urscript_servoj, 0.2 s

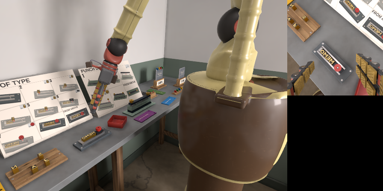R joints -28 -3 72 83 57 13 106, 487 303 1012, 22 33 -92, 75 -66 -6, 90. Torso joints 417. Base. Camera -107 710 1332, 57 -73 -36, -78 -62 2
servoj([-0.4887, -0.0584, 1.2612, 1.4430, 0.9864, 0.2303, 1.8571])
rq_move(81)
set_torso([0.417])
set_base([0.000, 0.000, 0.0000])

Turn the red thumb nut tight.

servoj([-0.4521, -0.2344, 1.4574, 1.3715, 1.2582, 0.2803, 1.5773])
set_torso([0.414])
